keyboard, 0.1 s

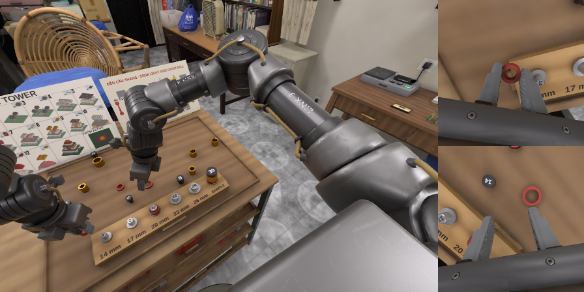R -246 494 335, -29 96 -1, -1 1 100, 47. L -374 510 184, -2 100 9, 99 1 10, 25. Base. Camera 592, 0 71 71, 100 0 0

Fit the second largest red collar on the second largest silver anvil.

R> a5 f6 w8 e1 l1 L> d11 s1 e2 x25
